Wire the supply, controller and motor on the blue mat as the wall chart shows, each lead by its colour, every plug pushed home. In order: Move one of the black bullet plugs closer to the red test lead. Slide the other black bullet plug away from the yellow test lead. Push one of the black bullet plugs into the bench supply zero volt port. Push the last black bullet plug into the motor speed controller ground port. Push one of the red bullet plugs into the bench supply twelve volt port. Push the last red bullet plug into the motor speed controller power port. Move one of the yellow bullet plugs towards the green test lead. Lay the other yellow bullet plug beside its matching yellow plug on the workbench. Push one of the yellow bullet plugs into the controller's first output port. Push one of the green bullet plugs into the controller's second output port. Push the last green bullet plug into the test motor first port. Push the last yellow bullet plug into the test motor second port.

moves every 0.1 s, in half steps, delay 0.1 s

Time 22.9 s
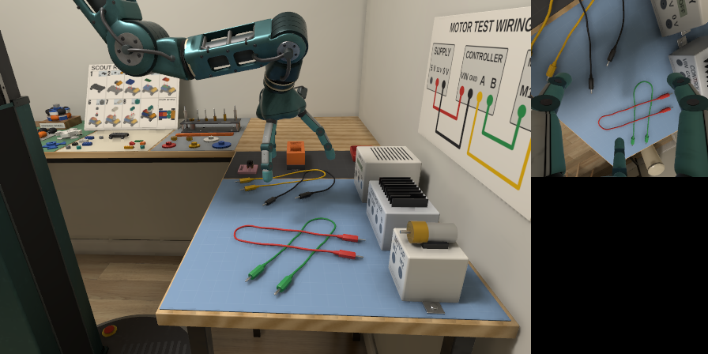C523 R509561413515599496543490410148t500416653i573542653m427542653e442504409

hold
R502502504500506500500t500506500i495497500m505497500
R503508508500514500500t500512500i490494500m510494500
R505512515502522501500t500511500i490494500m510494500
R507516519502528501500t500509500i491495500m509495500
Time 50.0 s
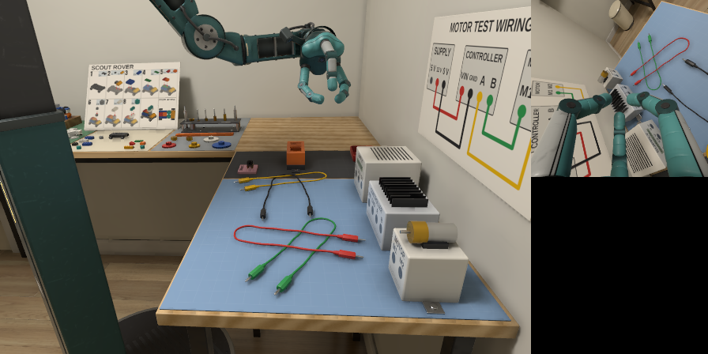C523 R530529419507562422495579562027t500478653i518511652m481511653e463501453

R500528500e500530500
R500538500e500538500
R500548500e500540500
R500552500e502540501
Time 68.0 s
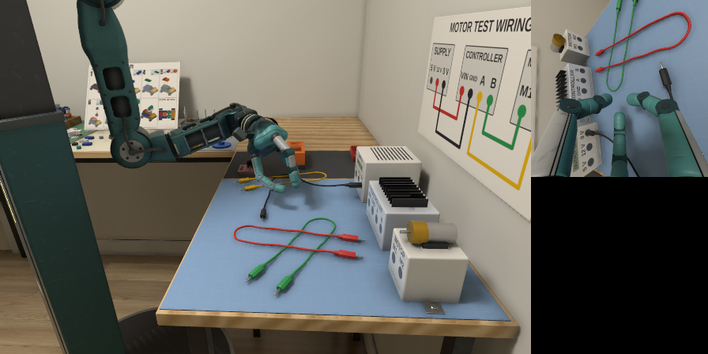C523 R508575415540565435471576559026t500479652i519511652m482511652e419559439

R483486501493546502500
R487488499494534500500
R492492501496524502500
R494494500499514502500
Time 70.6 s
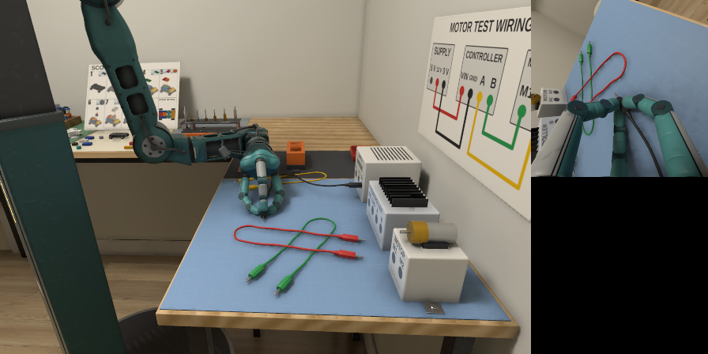C523 R494587409507561421495579561007t500492648i512507651m488507651e428558442

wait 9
R501502498
R501490498t500503498i488493493m512493493
R503478497500496500500t500504498i487492492m513492492
R512470492501486498500i486492492
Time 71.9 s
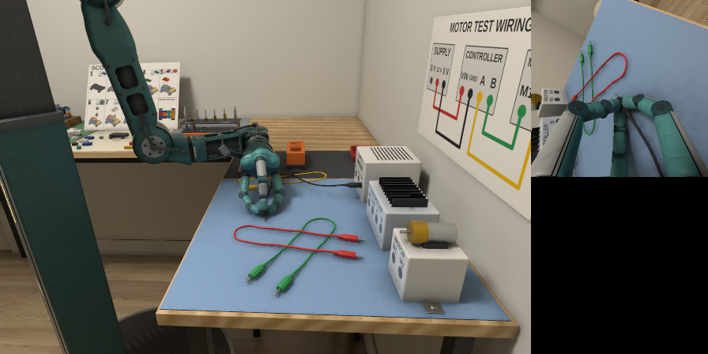C523 R495585408507561421494579561005t500494647i512507651m489507651e428558442

R522470487503472500500
R533476481504460498500
R542482476503450497500
R549492474501446496500
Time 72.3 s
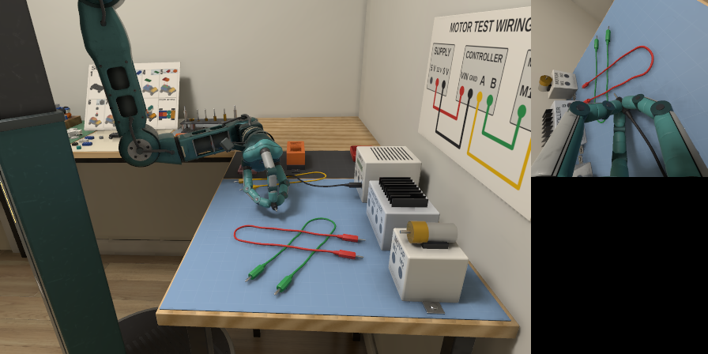C523 R501580405525563427481577560004t500496646i512507651m489507650e422559439

R549502474501444496500
R547506477500444494500
R544504480497446492500
R543504484497450492500
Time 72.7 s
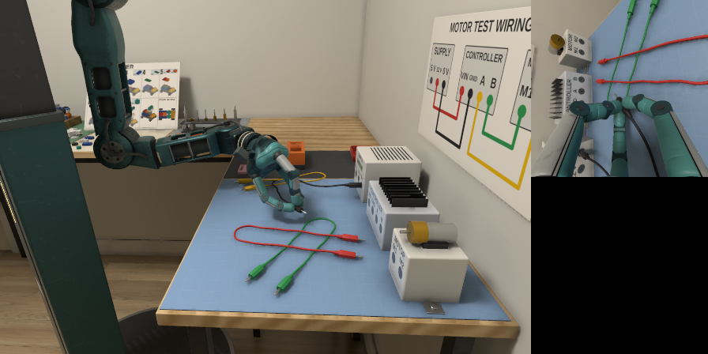C523 R512580400554562443461578548004t500496646i512507651m489507650e410558437

R542504486495452493500
R543504487494452495500
R545502488494452498500
R546504490496452502500
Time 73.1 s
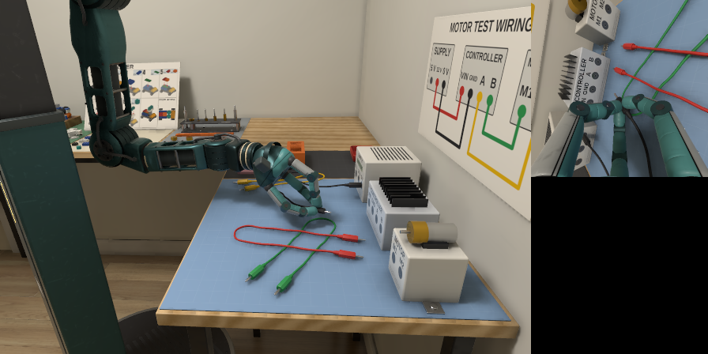C523 R524581398575557467449582526004t500496646i512507651m489507650e408558440

R546500490496452502500
R542496489497454503500
R536494489499460504500
R528496492500468506500
